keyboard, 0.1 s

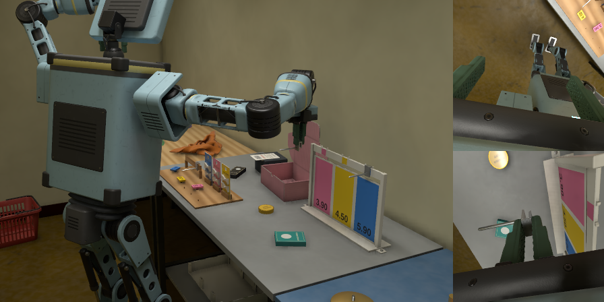R 247 463 1677, -1 100 1, 91 0 42, 11. L -456 189 2078, 0 100 0, 84 0 -54, 110. Base. Camera 747, 0 28 96, 100 0 0

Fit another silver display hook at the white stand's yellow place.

R> d19 r4 s15 x11
